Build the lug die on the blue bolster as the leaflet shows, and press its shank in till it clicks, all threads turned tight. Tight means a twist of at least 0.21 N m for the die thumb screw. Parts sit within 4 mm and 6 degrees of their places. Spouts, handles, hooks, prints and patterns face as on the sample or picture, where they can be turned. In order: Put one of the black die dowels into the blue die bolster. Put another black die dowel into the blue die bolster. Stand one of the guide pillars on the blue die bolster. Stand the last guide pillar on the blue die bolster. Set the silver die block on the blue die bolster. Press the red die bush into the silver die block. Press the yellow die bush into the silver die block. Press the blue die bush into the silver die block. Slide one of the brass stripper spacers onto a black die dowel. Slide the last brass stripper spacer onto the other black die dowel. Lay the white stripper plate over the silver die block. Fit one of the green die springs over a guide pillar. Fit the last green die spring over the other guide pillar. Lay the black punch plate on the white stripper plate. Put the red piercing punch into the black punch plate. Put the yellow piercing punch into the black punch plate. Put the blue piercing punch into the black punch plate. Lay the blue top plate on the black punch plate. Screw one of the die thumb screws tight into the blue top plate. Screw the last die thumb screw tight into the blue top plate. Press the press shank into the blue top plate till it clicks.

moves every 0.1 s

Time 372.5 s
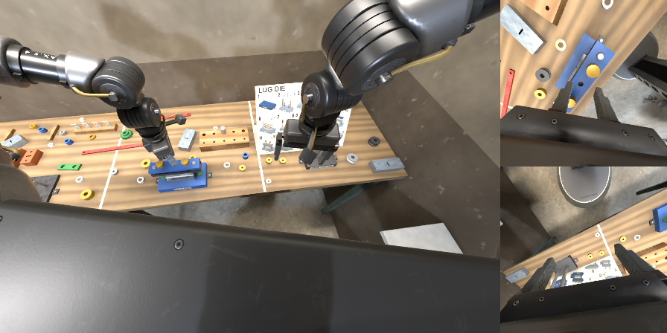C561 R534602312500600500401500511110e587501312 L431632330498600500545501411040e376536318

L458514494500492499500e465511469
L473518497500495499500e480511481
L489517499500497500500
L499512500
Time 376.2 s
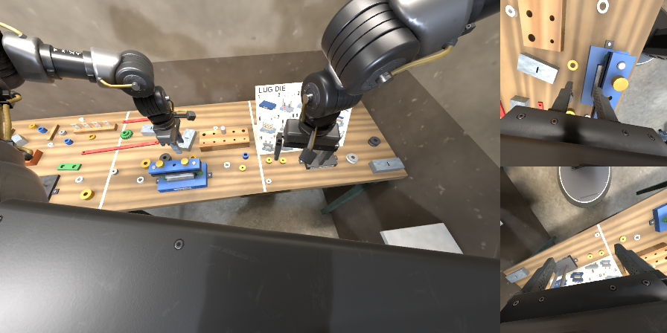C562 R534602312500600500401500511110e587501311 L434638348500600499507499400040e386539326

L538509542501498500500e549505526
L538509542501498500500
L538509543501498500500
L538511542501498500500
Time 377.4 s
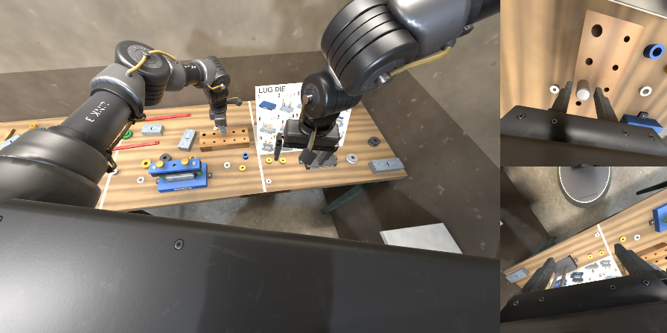C562 R534603312500600500401500511110e587501312 L468659386500600500513500401040e440560340

hold
hold
L500500500500500500460
hold
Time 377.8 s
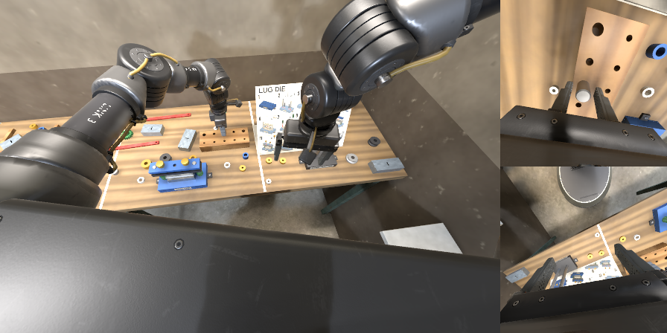C561 R534603312500600500401500511110e587501312 L468661387500600500513500401035e440560340

hold
hold
L500499500
L500493500
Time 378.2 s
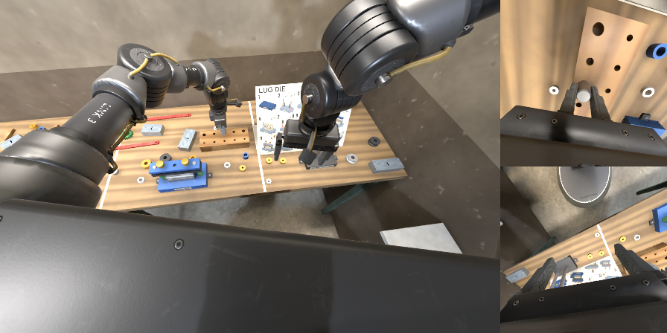C561 R534602312500600500401500511110e587501312 L468661387500600500513500401024e440560340

L499486499
L494475495
L488468489
L477467477
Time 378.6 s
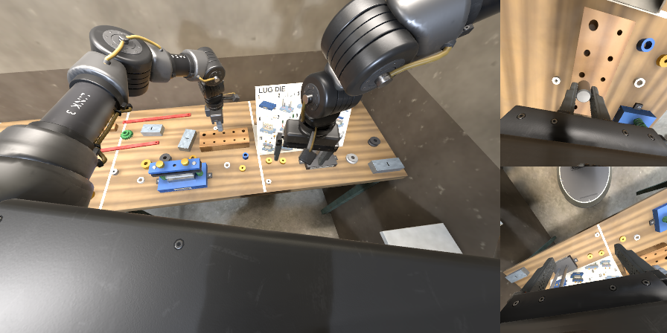C562 R534603312500600500401500511110e587501312 L465652385500600501513501401024e433553340

L467472467
L460479462
L458484460
L459487459
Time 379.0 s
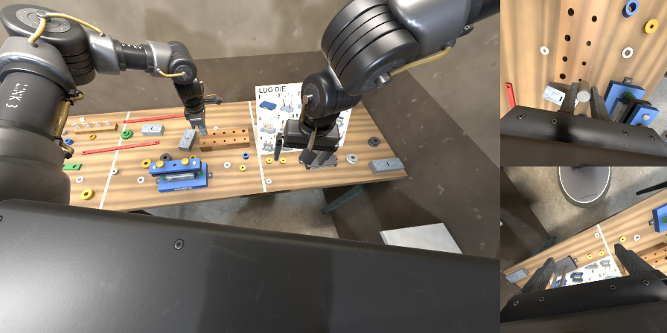C561 R534602312500600500401500511110e587501312 L449642368500600501513501401024e409544336

L459488458
L460489456e450488476
L463488455499499500500e453488474
L467488452e458491473
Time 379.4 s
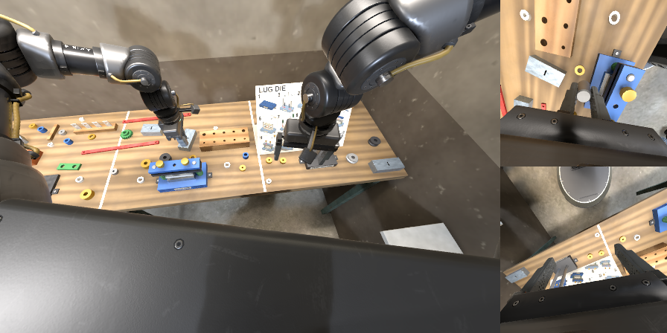C561 R534602312500600500401500511110e587501312 L433637350500600501514501401024e388539327

L472489450e462493473
L483493452
L494496458
L500504471
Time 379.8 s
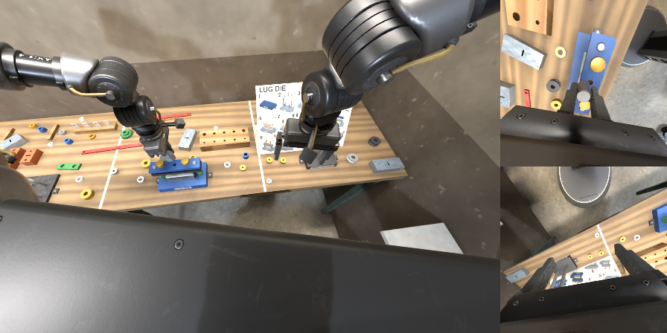C561 R534602312500600500401500511110e587501312 L427634332500600501514501401024e376537318

L500508485
L500507495
L500503499
hold
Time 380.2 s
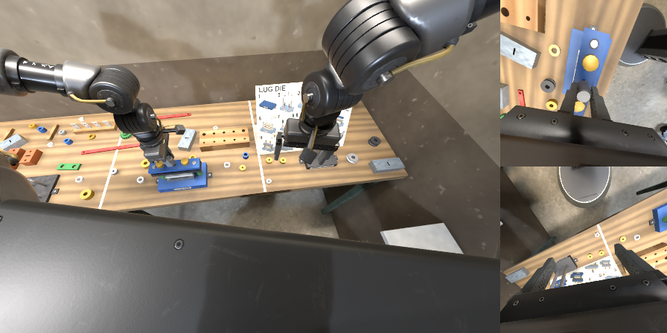C562 R534602312500600500401500511110e587500311 L427636329500600500514500401024e375539317

hold
hold
L501499500
L502500501
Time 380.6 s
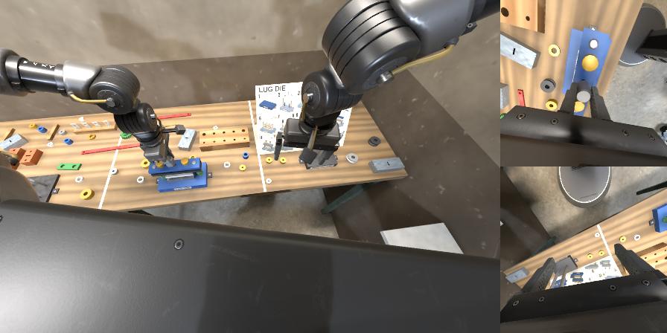C561 R534602312500600500401500511110e587501312 L427636330500600500514500401024e375539318

hold
L501501500
L500502499
L500503499
